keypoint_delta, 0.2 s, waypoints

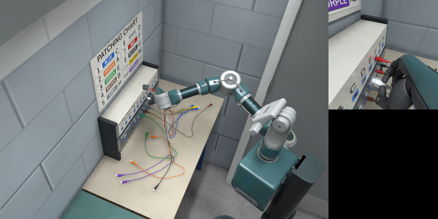R -29 1134 1154, -46 85 27, 40 -7 91, 0, tips 18 35 107, 19 56 108, 6 45 63, -10 43 55, -22 42 51. Base. Camera 1345, 3 72 69, 100 -4 0

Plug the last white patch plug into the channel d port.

R499499499502499504499500496t501508496i501494497m500499501r500500500l500500500 B500500500
